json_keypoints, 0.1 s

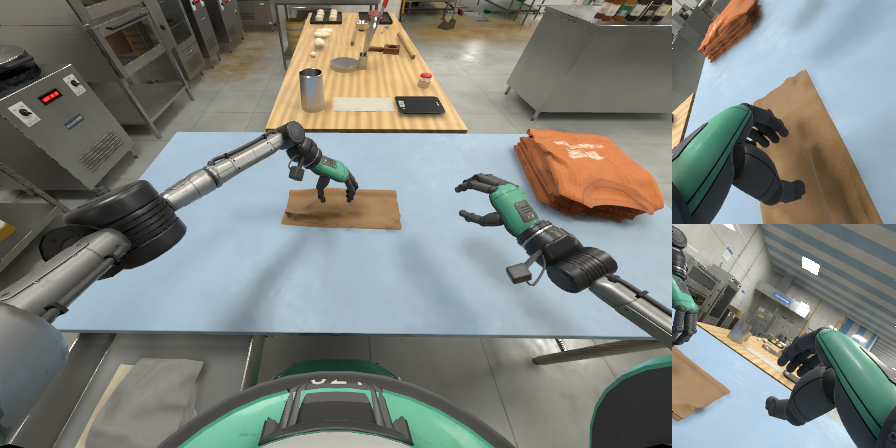R 465 -293 957, 69 32 -65, 62 21 76, 41, tips 15 19 125, 21 75 126, 4 75 126, -13 76 122, -27 77 110. L 571 -1 858, 0 -2 -100, -7 100 -2, 60, tips 15 -10 125, 21 -84 125, 4 -84 125, -13 -85 122, -28 -87 109. Base. Head 0 48. Camera 113 0 1334, 61 0 -80, 0 -100 0
{"right": {"points": [382.7, -332.1, 1034.8, 446.4, -299.5, 933.7, 484.4, -286.8, 980.4], "thumb": [15.1, 18.6, 124.5], "index": [21.2, 75.3, 125.8], "middle": [4.3, 74.8, 125.6], "ring": [-12.5, 75.5, 122.0], "little": [-27.4, 77.4, 109.5]}, "left": {"points": [571.3, 1.9, 977.9, 568.1, 39.1, 857.2, 573.7, -40.4, 858.8], "thumb": [14.7, -9.5, 124.6], "index": [21.4, -84.2, 125.2], "middle": [3.7, -84.2, 125.2], "ring": [-13.0, -85.2, 121.8], "little": [-27.5, -86.6, 109.4]}, "base": [0.0, 0.0, 0.000], "head": [0.000, 0.838]}

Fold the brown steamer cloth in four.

{"right": {"points": [377.9, -338.1, 1036.3, 444.6, -305.2, 937.3, 481.1, -293.3, 984.7], "thumb": [15.0, 18.9, 124.5], "index": [21.3, 75.5, 125.8], "middle": [4.3, 74.5, 125.6], "ring": [-12.6, 76.0, 122.0], "little": [-27.3, 77.1, 109.5]}, "left": {"points": [573.6, -9.2, 967.6, 573.0, 29.2, 847.2, 573.1, -50.3, 848.1], "thumb": [14.8, -10.2, 124.6], "index": [21.3, -84.4, 125.2], "middle": [3.7, -83.6, 125.2], "ring": [-12.9, -85.3, 121.8]}, "base": [0.1, 0.0, 0.000]}
